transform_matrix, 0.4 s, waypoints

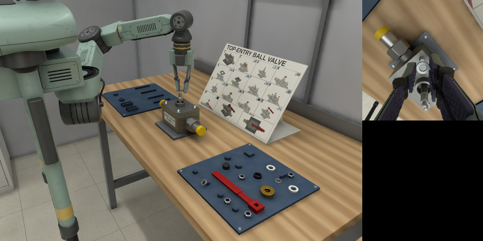R 623 62 141, 0 0 -100, 74 -67 0, 19. Base. Camera 73 -834 534, 46 76 -46, 85 -52 0
matrix: 0.667 0.745 0.002 0.623 0.745 -0.667 0.000 0.062 0.001 0.002 -1.000 0.141; gripper: 0.019
base: 0.000 0.000 0.000

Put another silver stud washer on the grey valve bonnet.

matrix: 0.667 0.745 0.006 0.623 0.745 -0.667 0.001 0.063 0.005 0.004 -1.000 0.122; gripper: 0.018
